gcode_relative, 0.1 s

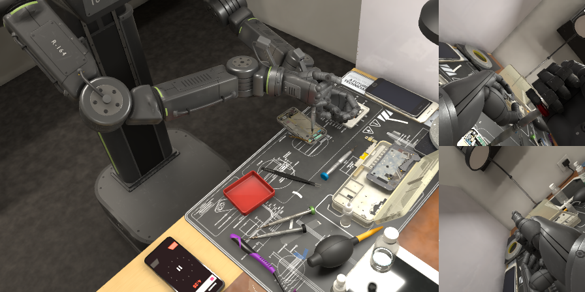R 562 192 164, 40 92 -1, 91 -40 -2, 0, tips 46 84 65, 19 39 47, 4 38 45, -11 35 39, -24 38 55. L 590 151 85, 58 -82 0, -82 -58 0, 12, tips 14 -22 91, 15 -57 92, 5 -37 62, -9 -33 56, -18 -33 50. Base. Camera 937 -415 763, -53 39 -75, 69 72 -11

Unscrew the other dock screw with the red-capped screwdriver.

T2 G91 G1 X-1.2 Y1.5 Z0.0 A0.0 B0.0 C0.0 S12.7
